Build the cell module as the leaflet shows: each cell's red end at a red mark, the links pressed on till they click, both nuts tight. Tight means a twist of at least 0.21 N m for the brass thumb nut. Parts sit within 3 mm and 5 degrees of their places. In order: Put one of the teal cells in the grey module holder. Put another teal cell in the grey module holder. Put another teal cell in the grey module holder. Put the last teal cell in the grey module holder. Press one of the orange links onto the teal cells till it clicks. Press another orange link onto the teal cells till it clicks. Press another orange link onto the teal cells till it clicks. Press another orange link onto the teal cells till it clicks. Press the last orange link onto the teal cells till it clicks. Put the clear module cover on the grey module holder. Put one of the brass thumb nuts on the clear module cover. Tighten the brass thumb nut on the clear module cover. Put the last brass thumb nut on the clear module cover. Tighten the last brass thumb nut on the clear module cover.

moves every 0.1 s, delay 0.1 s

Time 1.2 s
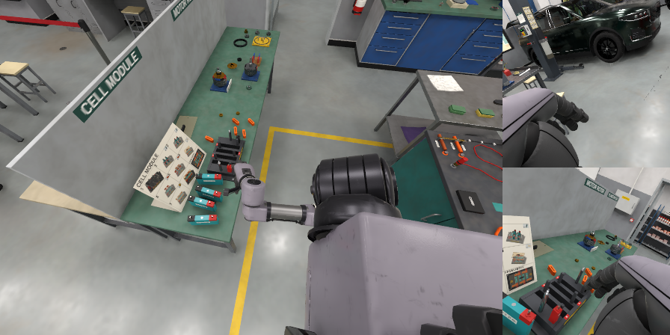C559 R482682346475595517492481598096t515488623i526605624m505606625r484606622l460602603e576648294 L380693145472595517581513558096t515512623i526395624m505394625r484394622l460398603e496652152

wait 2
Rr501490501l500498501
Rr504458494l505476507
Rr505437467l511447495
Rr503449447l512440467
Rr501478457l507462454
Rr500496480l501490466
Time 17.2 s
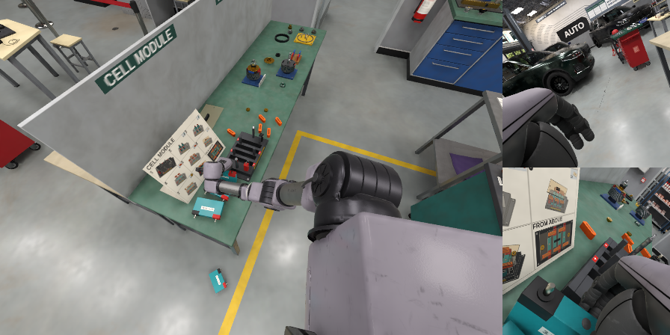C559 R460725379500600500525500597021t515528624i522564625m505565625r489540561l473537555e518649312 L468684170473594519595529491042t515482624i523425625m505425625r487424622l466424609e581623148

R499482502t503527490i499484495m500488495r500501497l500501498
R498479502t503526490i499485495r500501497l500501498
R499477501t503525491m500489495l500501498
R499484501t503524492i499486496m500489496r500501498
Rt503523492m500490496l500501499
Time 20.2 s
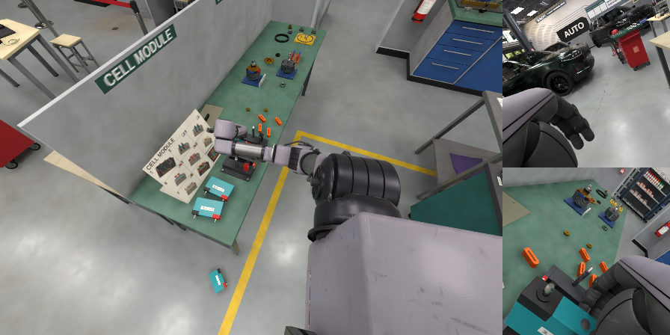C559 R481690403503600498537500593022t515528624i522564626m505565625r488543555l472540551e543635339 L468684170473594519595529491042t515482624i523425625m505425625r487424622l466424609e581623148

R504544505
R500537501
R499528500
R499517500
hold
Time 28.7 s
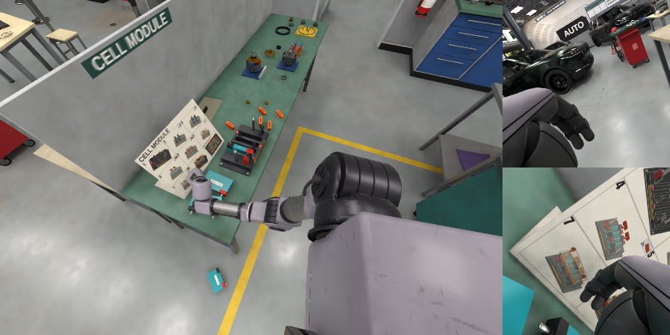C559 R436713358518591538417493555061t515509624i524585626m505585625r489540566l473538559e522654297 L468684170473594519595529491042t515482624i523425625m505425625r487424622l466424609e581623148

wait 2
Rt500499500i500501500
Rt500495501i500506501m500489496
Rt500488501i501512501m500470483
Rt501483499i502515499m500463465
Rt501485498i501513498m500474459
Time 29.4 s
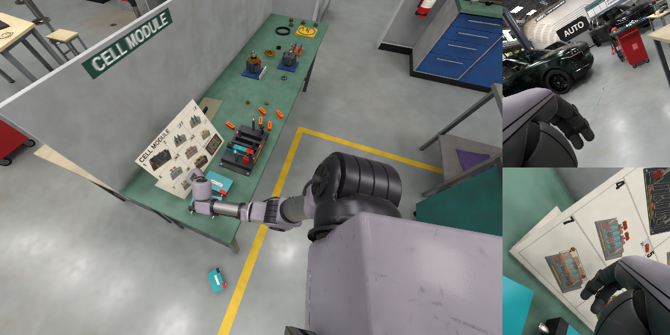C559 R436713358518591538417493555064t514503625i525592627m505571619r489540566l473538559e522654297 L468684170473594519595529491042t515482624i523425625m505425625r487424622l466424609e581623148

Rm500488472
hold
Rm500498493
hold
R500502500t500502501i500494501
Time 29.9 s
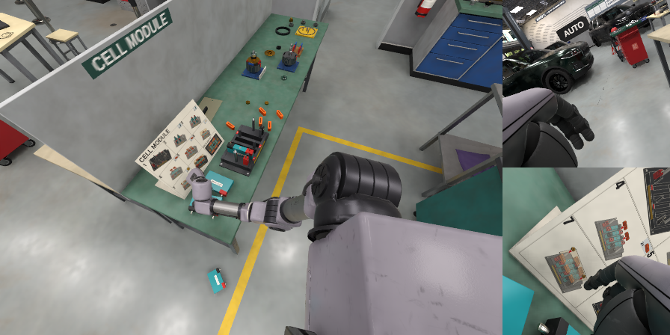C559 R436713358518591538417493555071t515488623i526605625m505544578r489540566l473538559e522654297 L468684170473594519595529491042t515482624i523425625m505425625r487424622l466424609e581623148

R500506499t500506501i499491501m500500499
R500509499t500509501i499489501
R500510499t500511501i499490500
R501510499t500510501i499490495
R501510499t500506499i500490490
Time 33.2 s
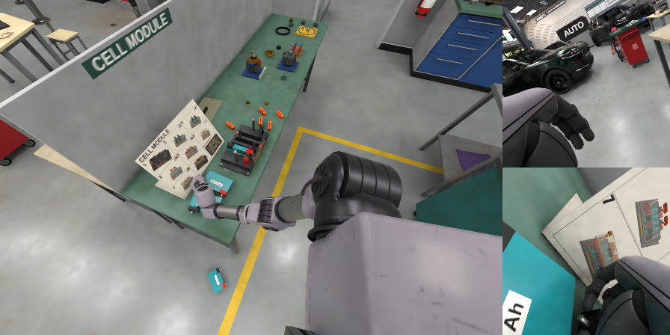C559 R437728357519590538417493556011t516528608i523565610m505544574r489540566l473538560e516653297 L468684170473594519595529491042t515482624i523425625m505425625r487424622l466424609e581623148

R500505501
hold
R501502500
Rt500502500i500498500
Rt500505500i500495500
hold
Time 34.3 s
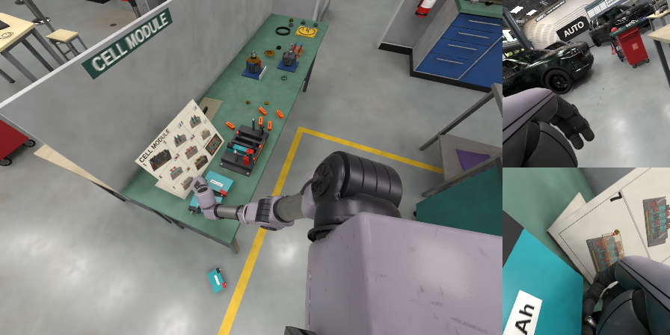C559 R436730357518590539417493556001t516534608i522556609m505543574r489540566l473538560e515652298 L468684170473594519595529491042t515482624i523425625m505425625r487424622l466424609e581623148

Rt500504500i500496500
Rt500499500i500496500
Rt501505497i500496497m500500499r500500498l500500499
Rt501512493i499491493m500500497r500500497l500500497
Rt502518490i499487489r500500497
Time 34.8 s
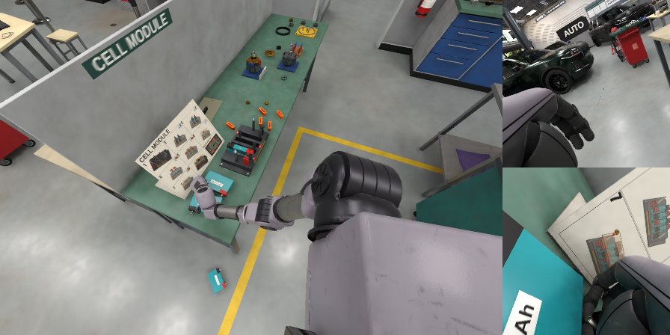C559 R436730357518590539417493556000t516536608i521551609m505544573r489540565l473538559e515652298 L468684170473594519595529491042t515482624i523425625m505425625r487424622l466424609e581623148

Rt502516491m500500497r500500497l500500497
Rt502514493i499488492m500500497r500500497l500500498
Rt502508496i499491495m500500497r500500497l500500498
Rm500500497r500500497l500500498
R500500501499500500500t502507497i499493496m500500497r500501497l500500498
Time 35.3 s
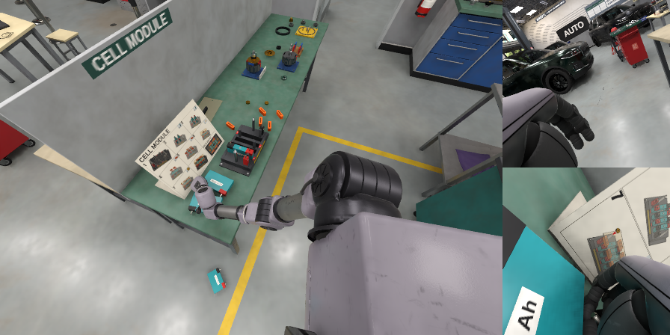C559 R436730357518590539417493556000t515541606i521549607m505544568r489540561l473538555e515652298 L468684170473594519595529491042t515482624i523425625m505425625r487424622l466424609e581623148

R501498501498500501500t502505498i500495497m500500497r500501497l500501498
R501496502496500502500m500500497l500501498
R501492503495501503500t502507497i499493496m500500497r500501498l500501498
R500489503493501503500t502509496i499491495m500501498
R500487503490500504500t503511494i499490493r500501499l500501499
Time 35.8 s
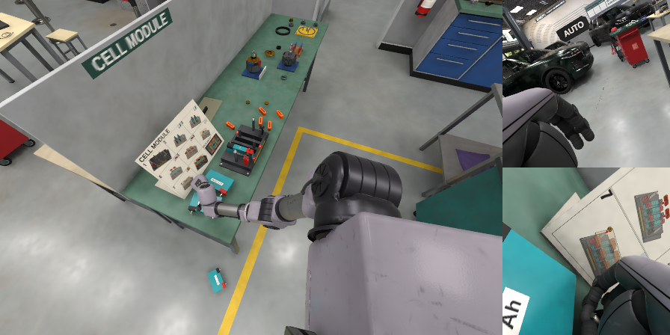C559 R437729357516593532418494557000t515541607i521549608m505544564r488541557l473539552e517653299 L468684170473594519595529491042t515482624i523425625m505425625r487424622l466424609e581623148

R501485504489500506500t503512493i499489491r500501499
R502483506488500507500t504514492i499488490l500501499
R502483507486500507500t504514491i499487489
R502484508486500506500t505516491i499485489
R503484509486500506500t505516491
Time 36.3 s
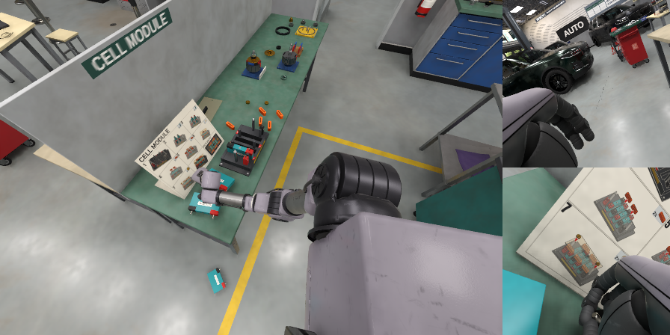C559 R437721359505599511418498558000t513543606i521547608m505545563r488543555l472540551e525653305 L468684170473594519595529491042t515482624i523425625m505425625r487424622l466424609e581623148

R505485510485500507500t505508497i500494496
R506488510485500507500t504500502i500502501m500499503r500499503l500499502
R506489511485500507500t504496503i500505502m500499506r500498506l500498505
R505489512485500507500t504501500i500499499m500499507r500498507l500498506
R506490513486500507500t505511494i499490493m500500503r500499503l500499503
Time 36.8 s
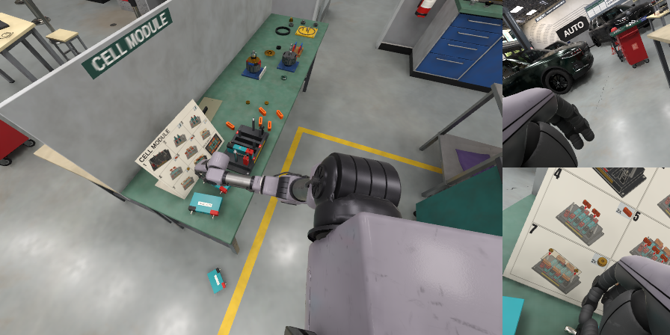C559 R439714363493599485418503557000t513543608i521550609m505544567r488541560l473538554e533649318 L468684170473594519595529491042t515482624i523425625m505425625r487424622l466424609e581623148

R507491513486500507500t505516491i499486490m500500499r500501499l500501499
R508492514485500507500t504509496i499492495m500500497r500501497
R508492515485500507500t503497502i500502501m500500499r500500499l500500499
R508494515485500506500m500500503r500499503l500499502
R507496515486500506500t504498501m500500505r500499504l500499504
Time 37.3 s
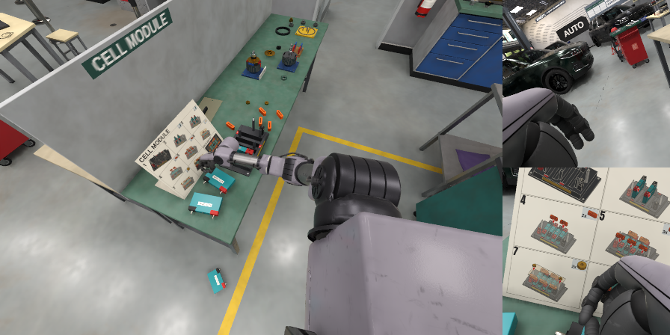C559 R443709370481590461417507556000t512544608i521549609m505544567r488541560l473539554e538641332 L468684170473594519595529491042t515482624i523425625m505425625r487424622l466424609e581623148

R506496514487500506500t504511494i499490493m500500502r500500502l500500502
R506496513488500506500t505513492i499488491m500500498r500501498l500501499
R505498511490500505500t504509495i499492494r500500497
R504499509492500504500t504500500i500501500r500500499
R503499506494500503500i500499500m500500501r500500501l500499501
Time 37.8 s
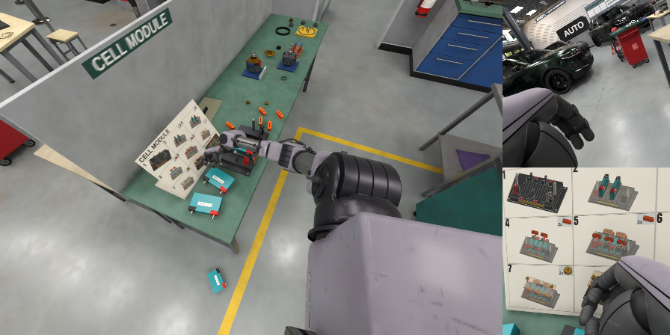C559 R445707376472577443416510554000t512545607i521548608m505544569r489541561l473539556e535634341 L468684170473594519595529491042t515482624i523425625m505425625r487424622l466424609e581623148

R502500504496500502500t505506497i500494496
R501500502t505513492i499488491m500500499r500500499l500500499
R500500501499500500500t504509495i499492494m500500498r500501498
Rt504504498i500496497
Rt504501500i500498499m500500501r500500501
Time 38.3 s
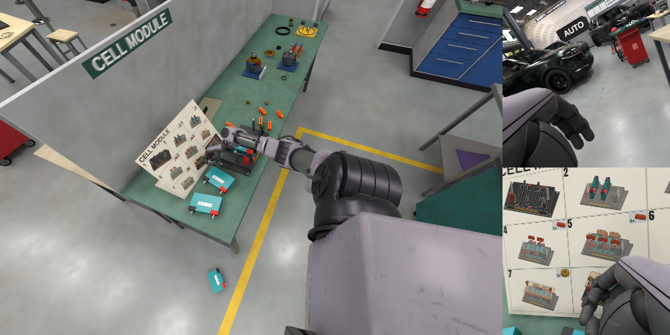C559 R446707377470573439416511553000t512546606i521548608m505544568r488541560l473539555e531632343 L468684170473594519595529491042t515482624i523425625m505425625r487424622l466424609e581623148

Rt504502500l500500501
Rt504499500i500501499m500500502r500499502
Rt502491502i501509500m500500504r500499503l500499503
Rt501485502i501515501m500500505r500499504l500499504
Rt501486502i501513501
Rr500500502
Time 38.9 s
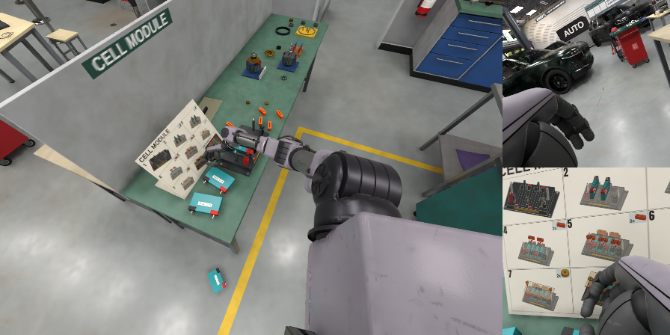C559 R446707377471573439416511553003t514534609i522560609m505543573r489540565l473538559e531632343 L468684170473594519595529491042t515482624i523425625m505425625r487424622l466424609e581623148

Rt501496499
hold
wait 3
R501497501
R501493502
R502490504
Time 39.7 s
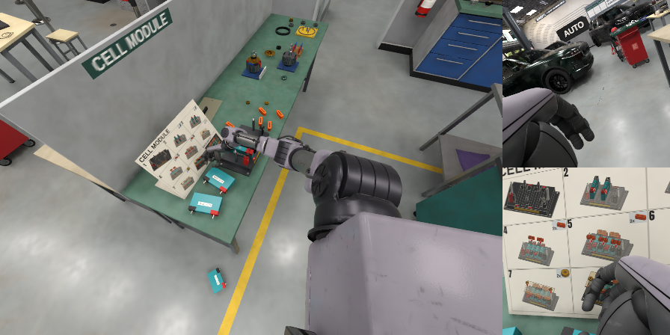C559 R446707377471573439416511553012t515528609i522565610m505544574r489540566l473538559e532632343 L468684170473594519595529491042t515482624i523425625m505425625r487424622l466424609e581623148

R502489504
R502487504
R502484504
R503481506
R503479506
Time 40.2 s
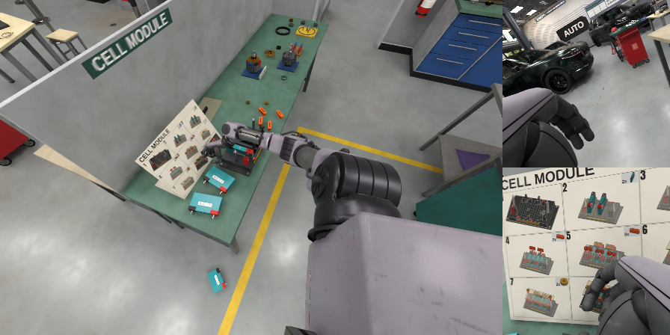C559 R447700379471573439416511553012t515528609i522565610m505544574r489540566l473538559e536630346 L468684170473594519595529491042t515482624i523425625m505425625r487424622l466424609e581623148

R503480505
R502482504
R501489502
hold
hold
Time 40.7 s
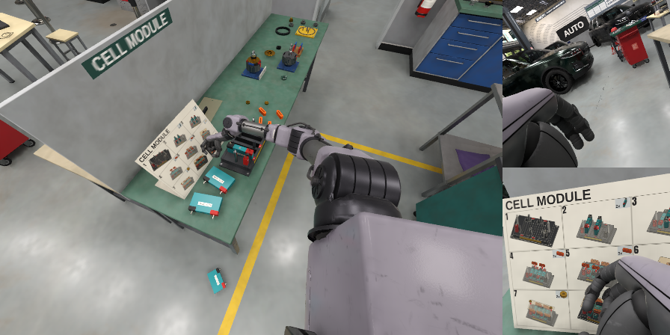C559 R448691382471574439416511554012t515528609i522565610m505544574r489540566l473538559e542625350 L468684170473594519595529491042t515482624i523425625m505425625r487424622l466424609e581623148

hold
hold
Rt500498503i500504505m500500503
Rt500489511i501515513m500504520
Rt500475515i502530515m500525542
Rt500468511i503534508m500549544
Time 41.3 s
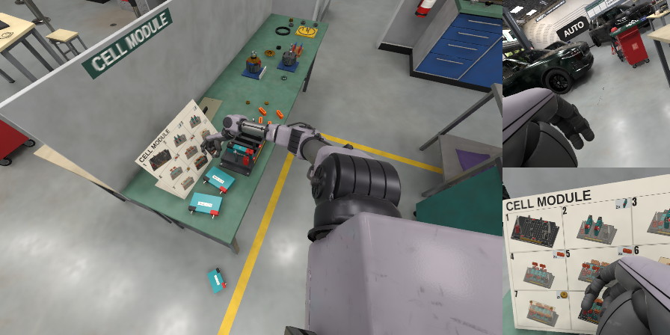C559 R448691381471573439416511553018t515524613i523571616m505543580r489540566l473538559e542625350 L468684170473594519595529491042t515482624i523425625m505425625r487424622l466424609e581623148

Rt500473504i502521502m500557529
Rt500484499m500533509
Ri500503499m500518500
Rm500507499
hold
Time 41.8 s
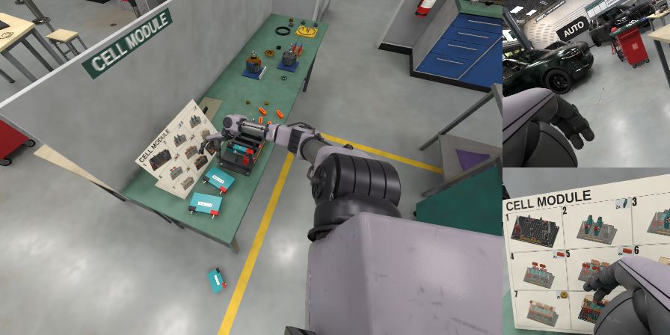C559 R448691381471573439416511553096t515489623i526603625m505601626r489540566l473538559e542625350 L468684170473594519595529491042t515482624i523425625m505425625r487424622l466424609e581623148

hold
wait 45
Rm500490500
Rm500466493
Ri500503499m500445471
Rm500451457
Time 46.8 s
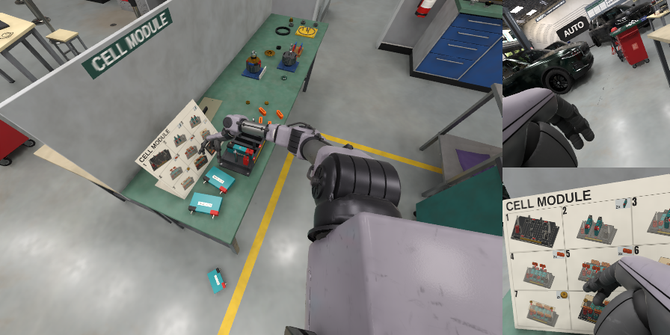C559 R448691381471573439416511553089t515488623i526602625m505582622r489540566l473538559e542625350 L468684170473594519595529491042t515482624i523425625m505425625r487424622l466424609e581623148

Rm500474462
hold
Rm500498493
Rm500500495
Rt501507502i500498501m500500496
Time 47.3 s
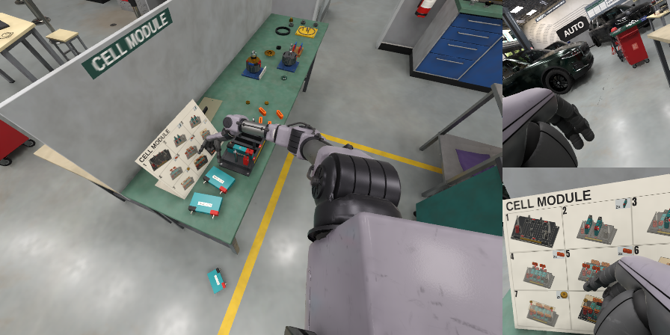C559 R448691381471573439416511553071t515488623i526603625m505543578r489540566l473538559e542625350 L468684170473594519595529491042t515482624i523425625m505425625r487424622l466424609e581623148

R499502498504501498500t500510502i499494501
R497505495508501495500t500513501i499491500
R496507492512501493500t500512498i499490500
R494508490514502492500t500509495i499491497
R493508489516502492500t500509490i499490492
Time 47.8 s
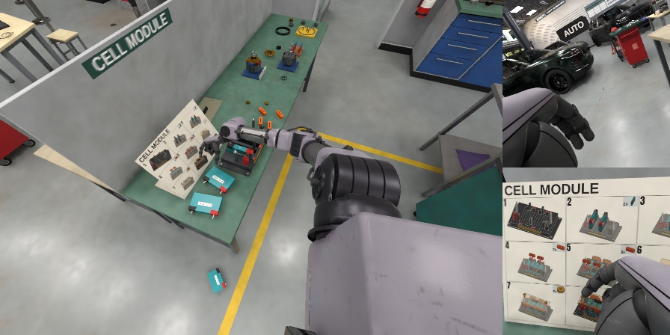C559 R447693380476583449418510556049t515504624i525592626m505543574r489540566l473538559e544627348 L468684170473594519595529491042t515482624i523425625m505425625r487424622l466424609e581623148

R493508489516502492500t500509487i499490488
R493509489517502491500t500510489i499491487
R493509489516502491500t500510493i499491491
R492510489516502491500t500510497i499491496
R493511490517502490500t500510499i499490499
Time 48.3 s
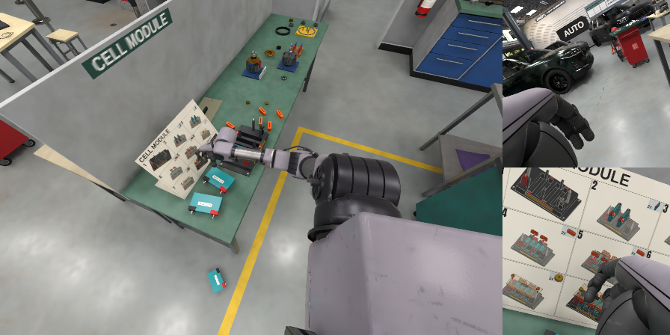C559 R444698375488596476421506561025t515519609i523575610m505543574r489540566l473538559e542638336 L468684170473594519595529491042t515482624i523425625m505425625r487424622l466424609e581623148

R493513489517501490500t500509500i499489500
R493516489517501490500t501500499i500499499
R493519489517502491500t501505498i500495497m500500497r500500498l500500498
R493522489517502491500t500495500i500498500m500501500r500500501l500500501
R493524488516502490500t500499501m500500501r500500501l500500501
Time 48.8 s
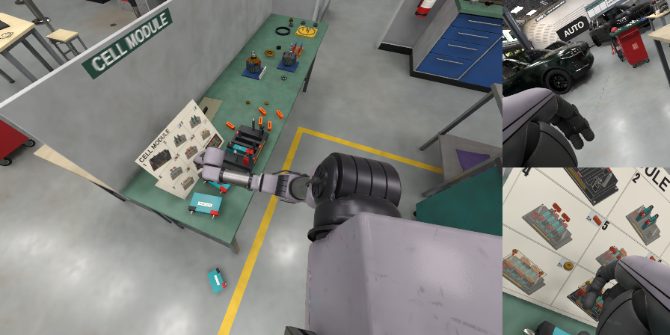C559 R441706371505600506424500565011t516528607i523565608m505544573r489540565l473538559e532649319 L468684170473594519595529491042t515482624i523425625m505425625r487424622l466424609e581623148

R493526489516502490500t500501501l500500501
R493525489516501491500
R495523490515501492500t500503499i500497499
R496519492512501493500t500508497i499491496m500500497r500500497l500500498
R496513495508500496500t500501500i500499500m500500499r500500499l500500499
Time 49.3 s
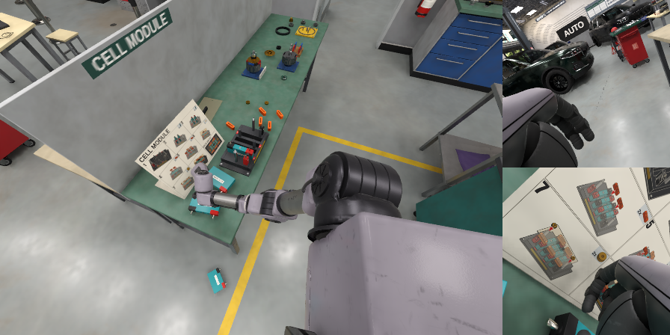C559 R438718366521592532426494567008t516529608i522562609m505544574r489540566l473538560e519652304 L468684170473594519595529491042t515482624i523425625m505425625r487424622l466424609e581623148

R498506498504500498500i500503502m500500501r500500501l500500501
R500502499m500500502r500500502l500500501
Rm500500501r500500501
hold
R500501500
R500505500
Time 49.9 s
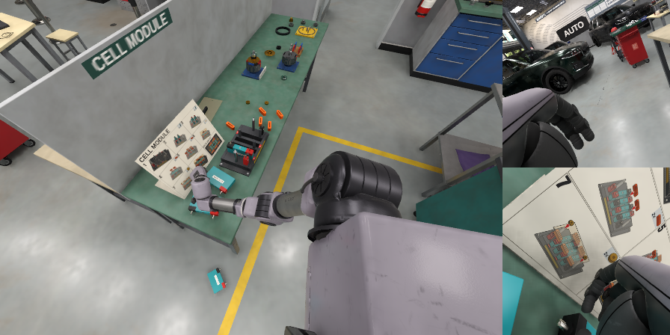C559 R438721365524590536426493566008t516530608i522563610m505544574r489540566l473538560e515651301 L468684170473594519595529491042t515482624i523425625m505425625r487424622l466424609e581623148

R500509500
R500511500
R500511500
R500510500
R500508500
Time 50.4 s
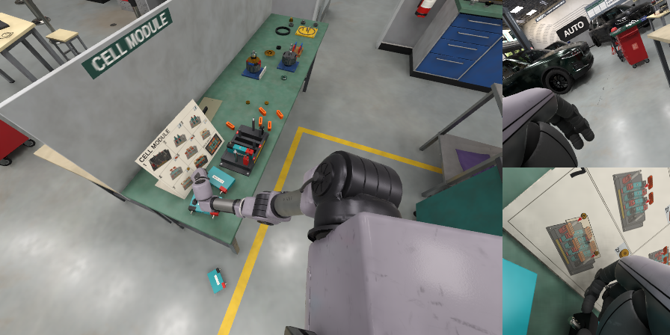C559 R438725366524590536426493566008t516530608i522563610m505544574r489540566l473538560e512651301 L468684170473594519595529491042t515482624i523425625m505425625r487424622l466424609e581623148

R500507500
R500507500
R500508500
R500507499
hold
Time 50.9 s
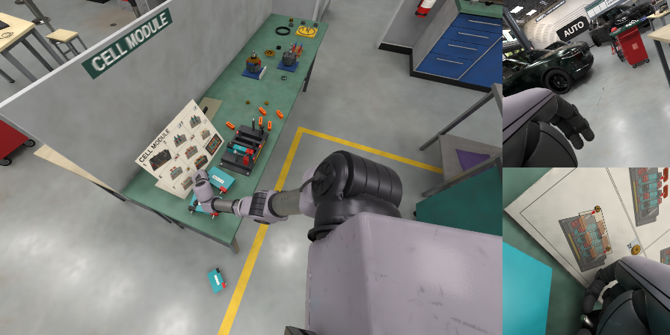C559 R438730366524590536425493566008t516530608i522563610m505544574r489540566l473538560e510650302 L468684170473594519595529491042t515482624i523425625m505425625r487424622l466424609e581623148

R501502500500500499500
Rt500501500i500499500
Rt500505500i500496500
Rt500506500i500495500
Ri500495500
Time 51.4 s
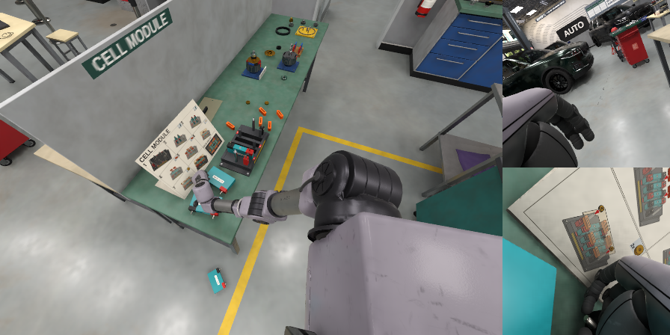C559 R438730365524590537425493566004t516533608i522560610m505543574r489540566l473538560e509649302 L468684170473594519595529491042t515482624i523425625m505425625r487424622l466424609e581623148

Ri500495500
Rt500497500i500495500
Ri500495500
Ri500495500
Rt501508497i500494496m500500499r500500498l500500499
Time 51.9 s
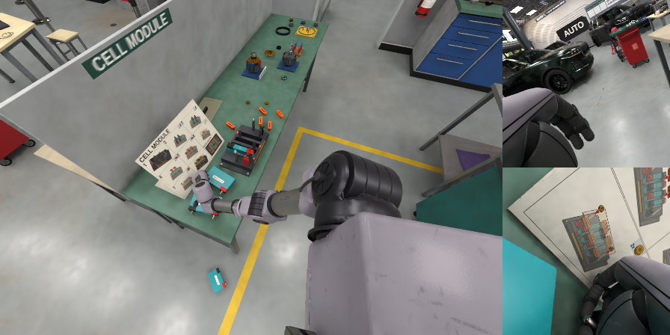C559 R437730365524590537425493566000t516533608i521553610m505543574r489540566l473538560e509649302 L468684170473594519595529491042t515482624i523425625m505425625r487424622l466424609e581623148

Rt501515494i499489492m500500497r500500497l500500497
Rt502519491i499486488m500500497r500500497
Rt502516492m500500497r500500497l500500497
Rt503516492i499485490m500500497r500500497l500500498
Rt503514493m500500497r500500497l500500498
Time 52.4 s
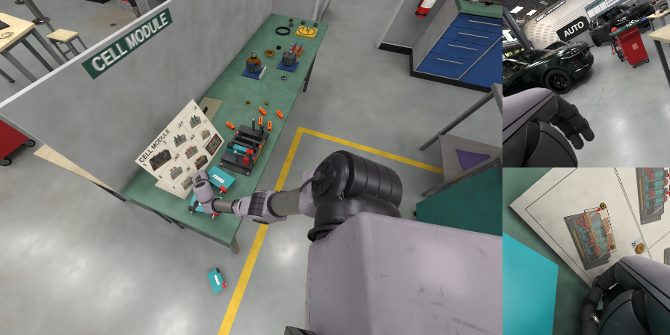C559 R438730365525590537425493566000t515541606i521548607m505544570r489540562l473538556e509649302 L468684170473594519595529491042t515482624i523425625m505425625r487424622l466424609e581623148

Rt502510496i499491494m500500497r500500497l500500498
Rt502506498i500494497m500500497r500501497l500501498
R499498501499501501500t502507498m500500497r500501497l500501498
R500496501498501502500m500500497l500501498
R500494502497500503500i499493496m500500497r500501498l500501498
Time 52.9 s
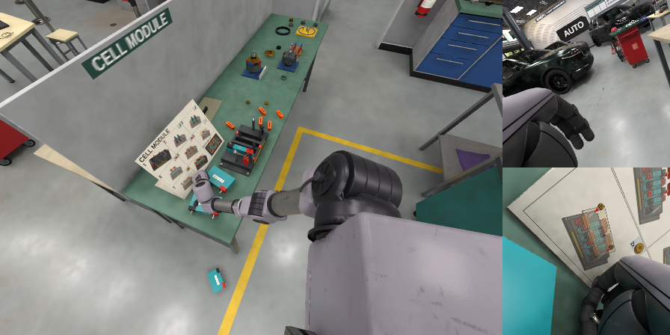C559 R438730365524590535426493567000t514541608i521548609m505544565r488541557l473539553e509649302 L468684170473594519595529491042t515482624i523425625m505425625r487424622l466424609e581623148

R500493502496500503500t502509495i499491493m500501498
R500493499495498503500t503511494i499489492r500501499l500501499
R501494496496496502500t503513493i499488491
R501495492497494502500t504514492i499487490r500501500
R501496490498492501500t505515491i499486489
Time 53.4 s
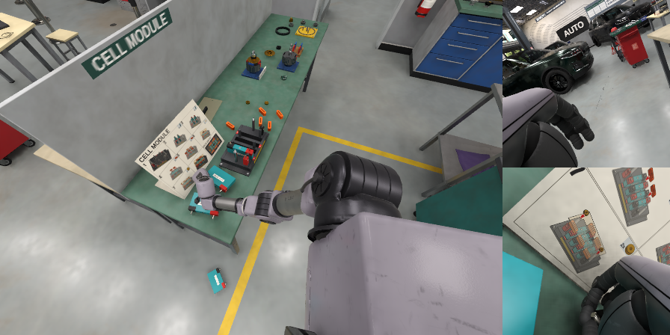C559 R438727364519594530424495564000t513542607i521548609m505545563r488542556l472540551e514651302 L468684170473594519595529491042t515482624i523425625m505425625r487424622l466424609e581623148

R502497488499491501500t505515491i499485488
R502498488500491501500t506516491i499485488
R504501489500492500500t504501501i500501500m500499503r500499503l500499502
R503501490500493500500t504498502i500504501m500499505r500498505l500499504
R501500493499495500500t504496503i500505503m500499507r500498506l500498505
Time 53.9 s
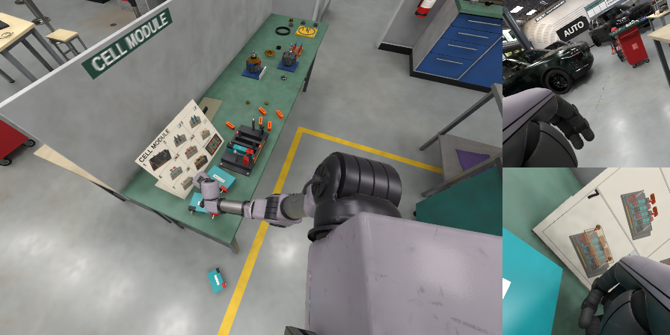C559 R439726358513594531415494552000t511545606i521546608m505544565r488542558l472539552e522653300 L468684170473594519595529491042t515482624i523425625m505425625r487424622l466424609e581623148

Rt504502499i500498498m500500506r500499505l500499505
Rt505509495i500492494m500500502r500500501l500500501
Rt504506497i499494496m500500499r500500499
Rt504504499i500496498m500500498
Rt504499501i500501500m500500499
Rt504497502i500502501m500500502r500500502l500499501
